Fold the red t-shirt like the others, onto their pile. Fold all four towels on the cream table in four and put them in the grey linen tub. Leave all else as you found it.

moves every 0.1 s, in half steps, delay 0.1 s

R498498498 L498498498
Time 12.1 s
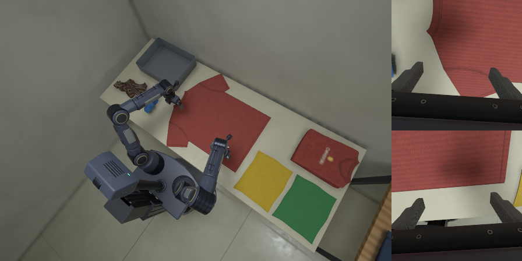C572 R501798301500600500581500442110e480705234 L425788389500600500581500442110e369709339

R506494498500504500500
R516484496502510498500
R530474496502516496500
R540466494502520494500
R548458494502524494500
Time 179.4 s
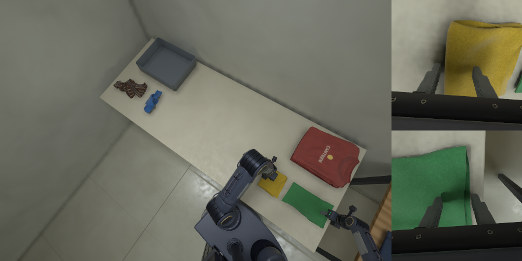C572 R659833208490599507581512443048e642718154 L578831267517598486576478439052e535703273

L498500498
hold
hold
R498500500 L498502500
R498504500
R498506500 L500504498
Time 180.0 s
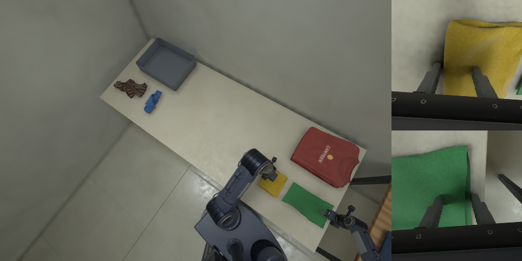C572 R658834208490599507581512443048e643718154 L578833266518597486576478439052e536704273

R498504500 L500504498
R498504500 L500504498
R498504500 L500504500
R498504500
hold
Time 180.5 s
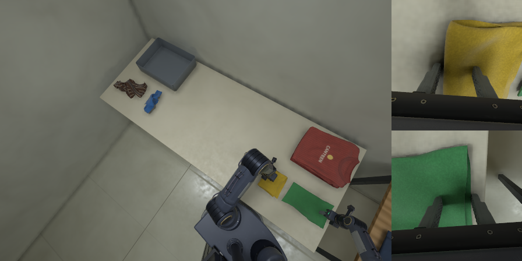C572 R658835208490599507581512443048e643719155 L579834266518597486576478439052e537705273

hold
R498504500500500500494 L498500500500500500494
hold
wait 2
R498504500500500502494 L498500500500500500494
L498502500
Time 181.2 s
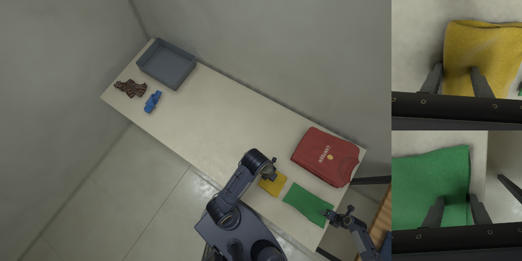C572 R659835208490599507581512443037e643719155 L579834266518597486576477439041e537705274

R496504498500500500494 L498502500500500500494
L500502500
R496504498500500500494 L498502500502500500494
L498504500
R496504498500500500494 L496504500500500502494
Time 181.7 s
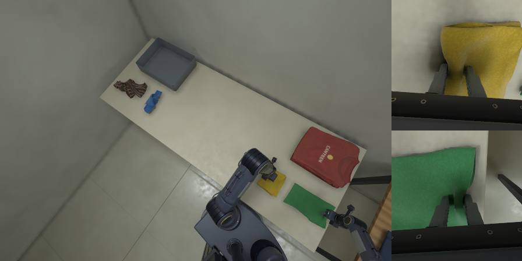C572 R658835208490599507581512443025e643719155 L579834266519597486576477439030e537705274

L496504500500500502500
R498504498500500500494 L496504500500500502494
hold
R496504500500500500494 L496504500502500500494
hold
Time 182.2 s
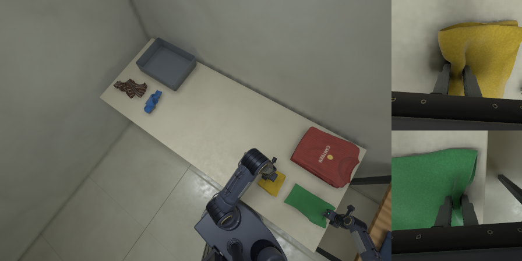C572 R659835208490599507581512443012e643719155 L579834266518597486576477439018e537705274

R496504500500500502496 L496506500500500502494
hold
R496506498498500500496 L496504500
hold
R496504498 L496506500502500502494
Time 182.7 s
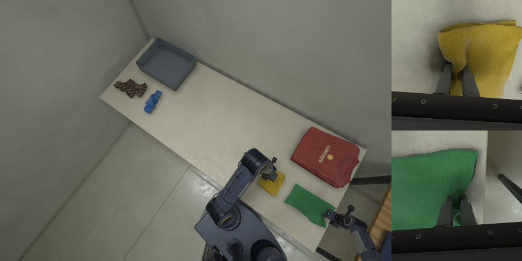C572 R659835208490599507581512443011e643719155 L579834266518597486576477439016e537705274

L496504500
hold
L496506500500500500504
hold
hold
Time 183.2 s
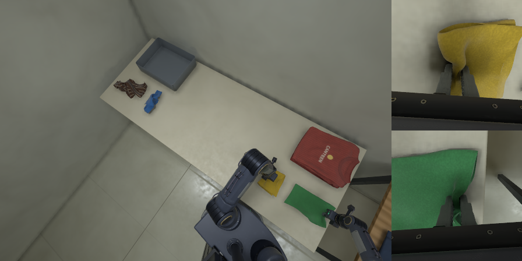C572 R659835208490599507581512443011e643719155 L579834266519597486575477439015e537705274

hold
R494498500 L498498498
R494490500498500498500 L498488498500500504500
R492482500496500494500 L500480496502500504504
R490474502496500492500 L500472496502500504500
R486466508494500492497 L500462496502500504504
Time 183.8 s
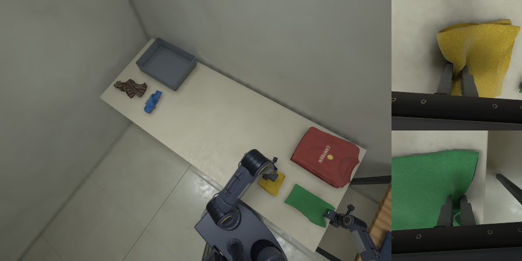C572 R658833208492600505581509443010e642717156 L579831266517598487576478439013e536703272

R480462512492500490497 L500454498502500504500
R472462518492500488497 L500452498502500504500
R466464520492502488497 L498454498502500504500
R462466524492500490497 L498452500504498504500
R460470526492500490497 L496452500504498506504
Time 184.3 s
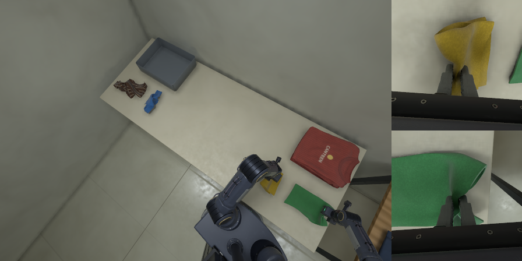C572 R652824212502600499581498442010e635707162 L580820265514598488577482438012e533694265

R456476528492502488500 L494452502504498506500
R452480532492502488500 L492450504506498506500
R450486532492500490500 L488450506506498508500
R450492532492500490497 L486450506506498508500
R452498532492500488500e476502550 L484454508504498506500
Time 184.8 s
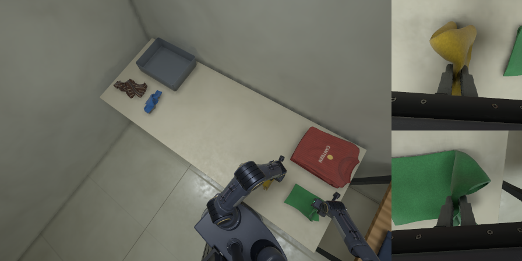C572 R641818220511599491580486442010e626701174 L578807266509599493579489439012e527686257

R450504532492500488500e476506554 L482456508504498506500
R452510530494500490500 L480460510506498508500
R456514528494502490500 L480464512
R462520524492502488500 L476470514504498504500
R466524522492500488500 L470472518504496504500
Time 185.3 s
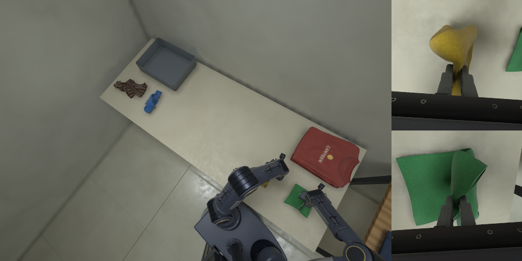C572 R629820228521597484578474443010e619702188 L574796269504600497580495440012e520681252

R472528518494500490500 L466474520502496506500
R478530514494500490497 L464476522502498506500
R484528510494500490500 L466482522
R490524506494500492500 L468486520502498502500
R494520502496502494500 L474490516502498504500
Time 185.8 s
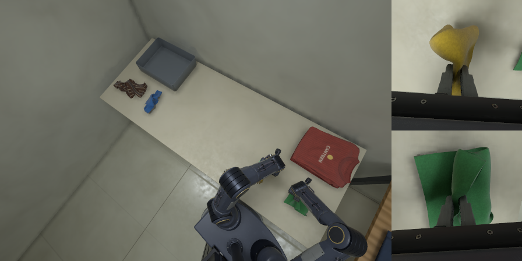C572 R622827233531593478574462445010e612709202 L565790275500600499581499442012e512679251

R498516500498500496500 L480492510502498504500
R498508498498500498500 L490496504
L494498500
R500500498
hold
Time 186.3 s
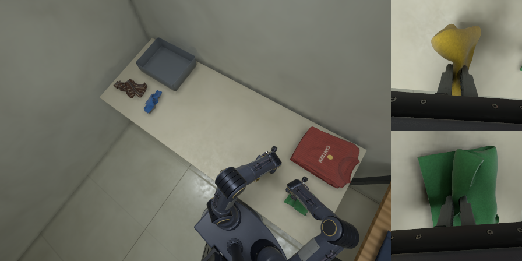C572 R621831234534591475573458446010e610712207 L561788278499600500582501443012e509678251

hold
hold
hold
hold
R500500496 L500498496
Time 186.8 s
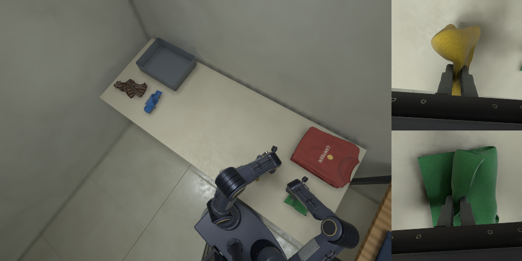C572 R621831234533591475573458446010e610712206 L561788278499600500582501443012e509678251

hold
hold
L500498498
hold
hold
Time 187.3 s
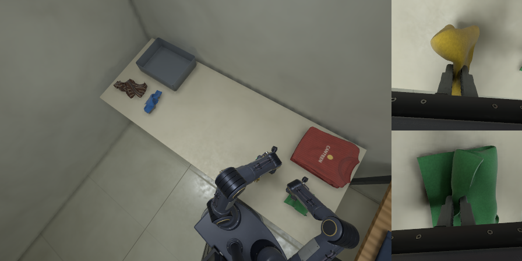C572 R622831234533591475573458446010e610712206 L561788278499600500582501443012e509678251

hold
hold
hold
hold
R496498502
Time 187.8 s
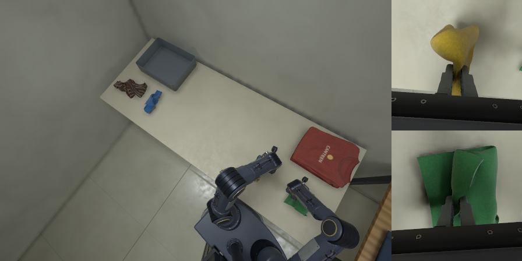C572 R622831234533591475573458446010e610712206 L561788278499600500582501443012e509678251

R490496504500500498500
R488496506
R488496506
hold
R496498500
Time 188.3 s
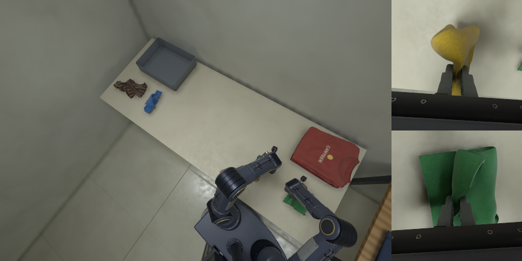C572 R620830235534590474572457446010e608712208 L561788278499600500582501443012e509678251

hold
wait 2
R498496500500500502540
R498494500500500502540
R496492502502500502540
R494490502504500504540
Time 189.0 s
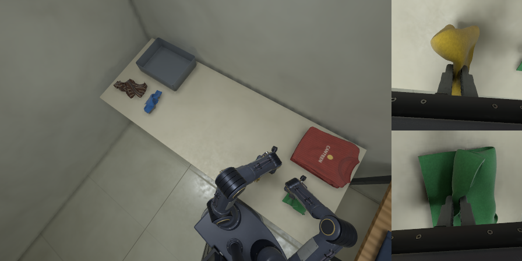C572 R619830236533591475573458446010e608712207 L561788278499600500582501443012e509678251

R494486502506500508526
R494482502510500514500
R492474502514502518500
R492464504516500520500
R494456502516500522500
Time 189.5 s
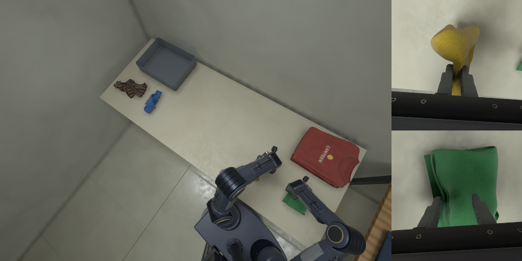C572 R617826237524595482576469443050e612707201 L561788278499600500582501443012e509678251

R496454500516500522500
R498468500510500514500
hold
hold
hold
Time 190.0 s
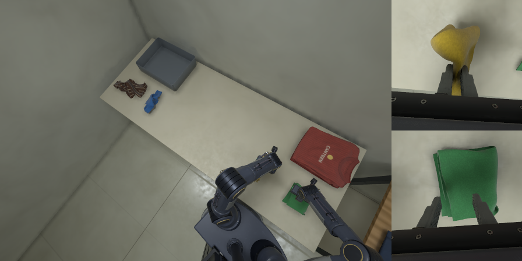C572 R617817237511599492579487440051e618702189 L561788278499600500582501443012e509678251

hold
hold
hold
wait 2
R512502488506500506500
R528504480510498514500
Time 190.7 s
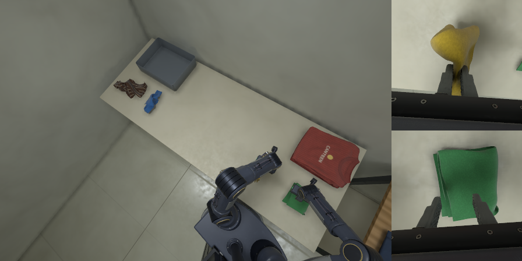C572 R617817237511599492579486440051e618702189 L561788278499600500582501443012e509678251

R542506472514498520500
R546506468516498522500e559520424
R546506468516498522500
R546506468516498522500
R542506472516498520500
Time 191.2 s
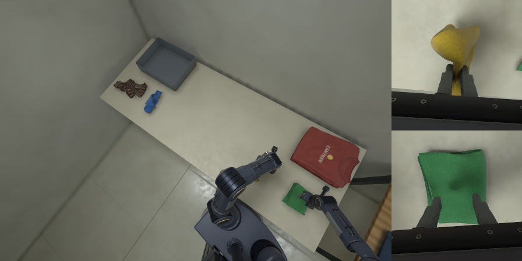C572 R627819231494600504581507441051e630705173 L561788278499600500582501443012e509678251

R532504476512498518500
R518500486506498510500
hold
R498498500
hold
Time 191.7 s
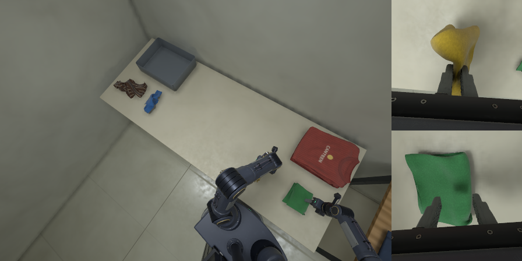C572 R634820226482598513580522444051e637710160 L561788278499600500582501443012e509678251

hold
hold
hold
hold
hold
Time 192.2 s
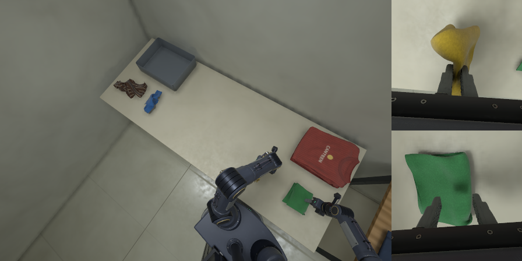C572 R634820226482598512580522444051e637710161 L561788278499600500582501443012e509678251

hold
hold
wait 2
R498502500
R498516500
R498532500
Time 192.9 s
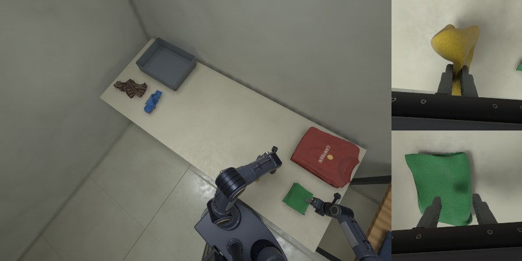C572 R634820226482598512580522444051e637710161 L561788278499600500582501443012e509678251

R496540500
R496542500502500500500
R498540500
R498538498
R498522498
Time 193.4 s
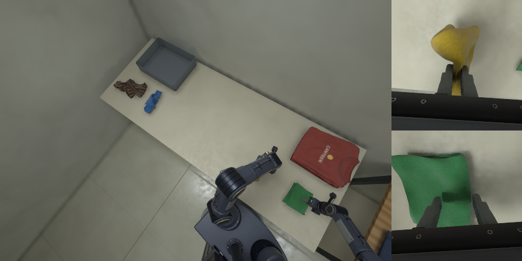C572 R634831226482597513580522444051e640717165 L561788278499600500582501443012e509678251

hold
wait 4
R498500500
R498502500
R496504500
R496504500
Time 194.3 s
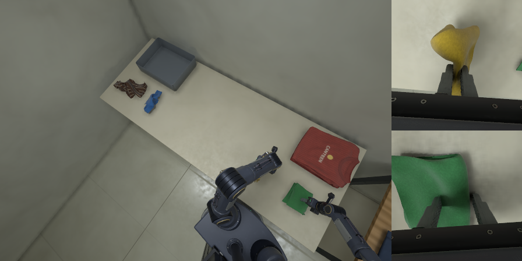C572 R633834226482597513580522444051e641718166 L561788278499600500582501443012e509678251

R496504500
R498504500
hold
hold
R496504502500500502487
R490502504
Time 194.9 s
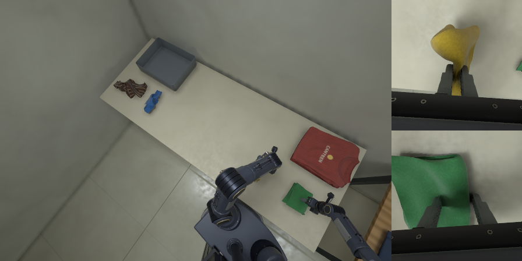C572 R633834226482598513580522444051e641719166 L561788278499600500582501443012e509678251

R488500506
R490500504502500500500
hold
R500500498500500500497
hold
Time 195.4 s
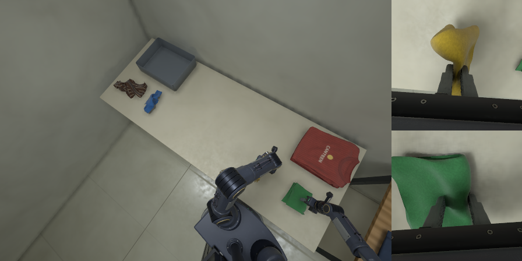C572 R632834227481597514580523444036e641719167 L561788278499600500582501443012e509678251

hold
hold
hold
hold
R498500498500500498490
R494500502
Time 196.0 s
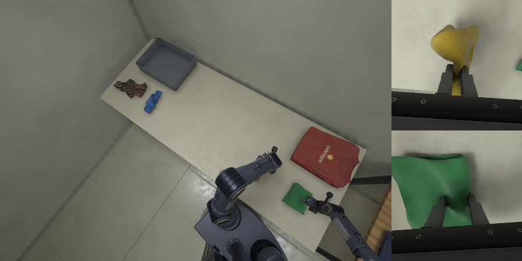C572 R632834227481597513580523444036e641719167 L561788278499600500582501443012e509678251

R490500504
hold
hold
hold
hold
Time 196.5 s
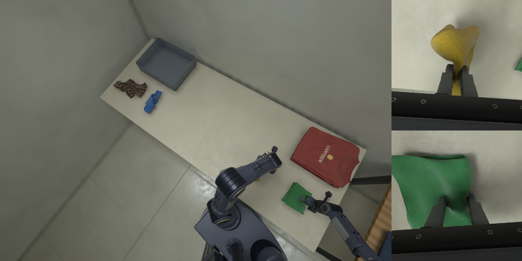C572 R631834228482597514580523444035e640718168 L561788278499600500582501443012e509678251

hold
R500502498
hold
hold
R500502498498500500494
hold
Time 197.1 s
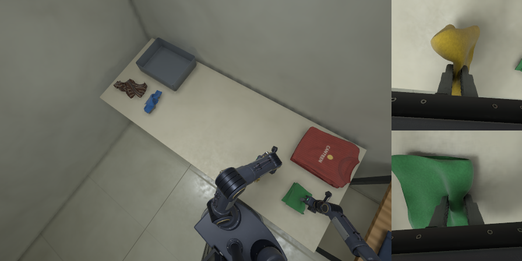C572 R630834228481597514580523444021e640718168 L561788278499600500582501443012e509678251

R500502498500500500494
R500504498
R502504496498502498494
R502504496498502498500
R500504496500500498495
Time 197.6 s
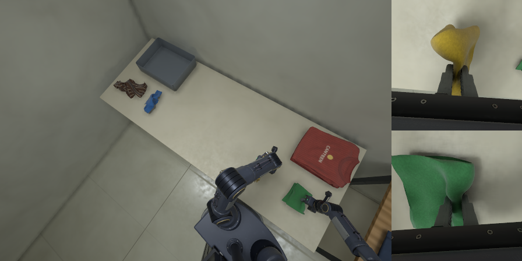C572 R630834228481597513580523444015e640719168 L561788278499600500582501443012e509678251

hold
R498502498498500500495
R496502500
R496504500498500500504
R496504500
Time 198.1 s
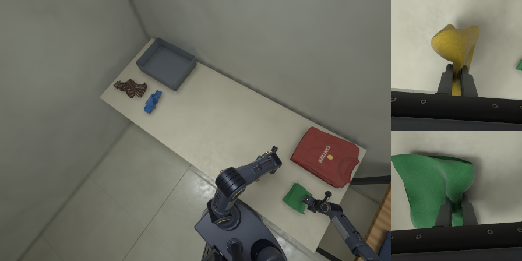C572 R630834229481597513580523444013e640718168 L561788278499600500582501443012e509678251

hold
hold
R498490498500500498500 L498498502502500500500
R498476498498500496500 L496496504502502500500
R496460500498500496500 L494492506500504500500
R496446500498500496504 L494492508500504500500
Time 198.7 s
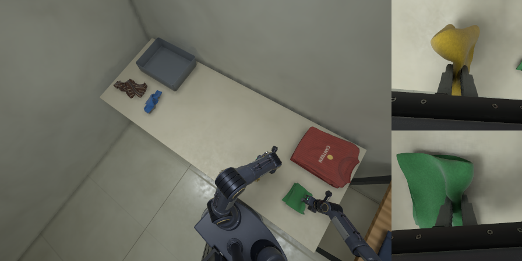C572 R630831229483598512580521444013e639716169 L561788278499600500582501442012e508678250

R494436500498500496500 L494490508500506500500
R494436500496500494500 L494490508502506500500
R494434502494502494500 L494490510502506500500
R490432502494504492500 L494490510502506500500
R488436502494504492500 L494490510500508500500
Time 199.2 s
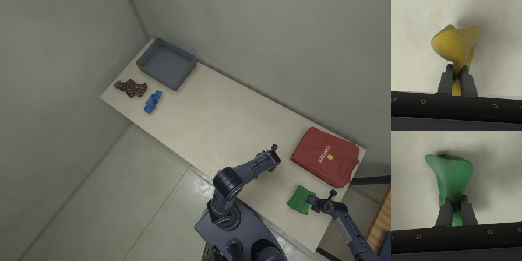C572 R628814229488599509580515442012e632705166 L560785281500600500579501438012e506678251

R484434502494504490500 L494490510500508500500
R484436502494504490500 L494492508500508500500
R484434502494506492500e470470492 L494492508
R484436498494510494500e474474488 L494490510502506500500
R482438494494512494500 L494490510502508500500
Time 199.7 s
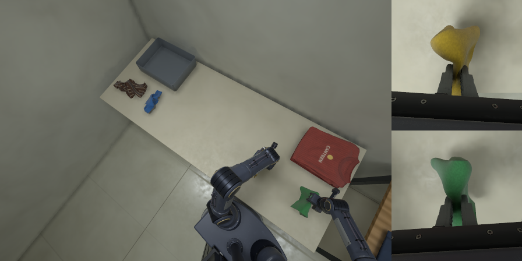C572 R625797230496600504578506438012e622694164 L559783284500600500575500434012e504678251

R480442490494512494500 L494490508500508500500
R480444488496512496500 L494492508500506500500
R484456488498510498500 L496494506500504500500
R488468490498508498500 L498494504500504500500
R492484494 L498496502
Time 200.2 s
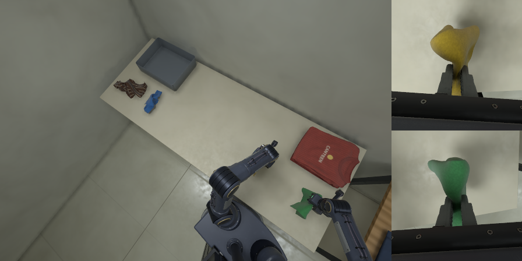C572 R620783228500600501572501430012e615687159 L558781286500600500571500430012e503678252

hold
hold
hold
hold
R498496498 L498496498
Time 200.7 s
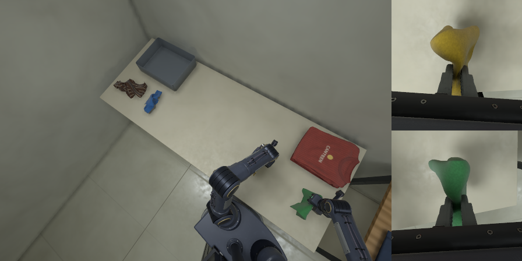C572 R620782227500600500571500429012e613686158 L558781286500600500571500430012e503678252

R498484498e502488502 L498484498e502486500
R498468498e502470502 L500468498e502470502
R500458498e502460504 L500458498e502458502
R500458498e502460504 L498458498e504458502
R500466500e502466504 L498466498e504464500
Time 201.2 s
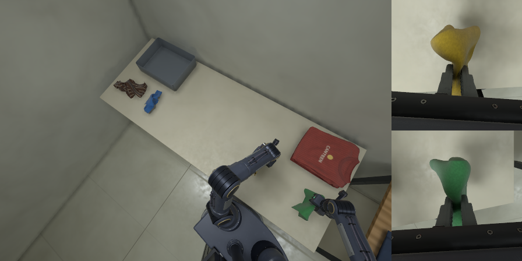C572 R620775227500600500571500429012e613681158 L558774286500600500571500430012e503673252

R498482498e502482504 L498482498e504482502
hold
hold
hold
hold
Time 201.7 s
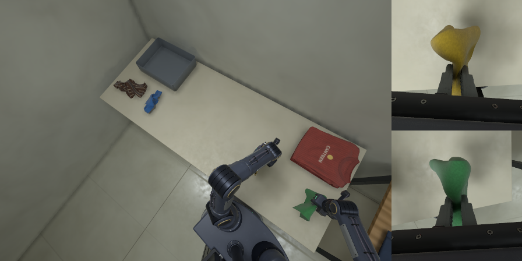C572 R620772227500600500571500429012e614676158 L558771286500600500571500430012e503668252

hold
hold
hold
B500501500
B499506500
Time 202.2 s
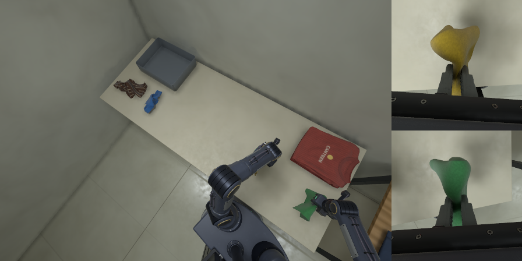C572 R620772227500600500571500429012e614676158 L558771286500600500571500430012e503668252

B497515500
B496525500
R494496502 B494534500
B493541501
B491547501
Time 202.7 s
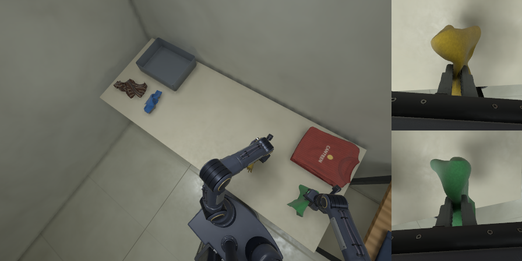C572 R610772234500600500571500429012e605676164 L548771293500600500571500430012e494668258

B490553500
B490559500
B489564501
B488568501
B488570501
